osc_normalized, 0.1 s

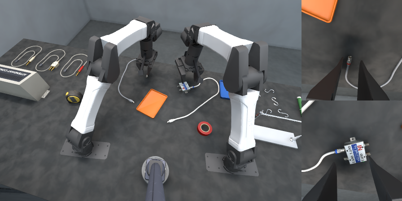R 427 -134 67, 5 4 -100, -34 94 2, 63. L 461 96 62, 11 0 -99, 21 98 2, 32. Camera -90 7 633, 55 6 -83, 10 -99 0

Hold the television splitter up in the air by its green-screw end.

[0.018, 0.009, -0.013, 0.000, 0.000, 0.000, -0.69, 0.018, -0.009, -0.011, 0.000, 0.000, 0.000, 0.14]
